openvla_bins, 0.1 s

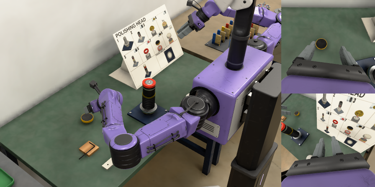R 194 -291 1876, -71 56 42, -3 -63 78, 25. L -196 58 1688, -38 16 91, 84 -34 42, 80. Base. Camera 1215, 1 -78 -63

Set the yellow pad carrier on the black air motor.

128 128 128 128 128 128 69 125 130 129 127 125 126 216 128 128 128
